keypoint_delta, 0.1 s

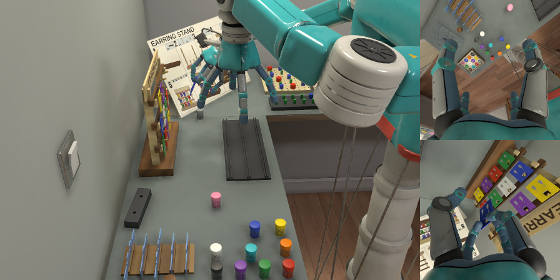R -54 560 1232, -60 80 2, -80 -60 10, 56, tips 0 -58 123, 0 0 118, 0 12 123, -30 0 123. L 44 384 747, 0 100 0, -9 0 100, 126, tips 0 73 123, 73 0 123, 0 -73 123, -73 0 123. Base. Camera 812, -2 54 84, 100 3 0

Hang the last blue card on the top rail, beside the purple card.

R466491500473485501502495499t500500500i501500501m500494497r500500500
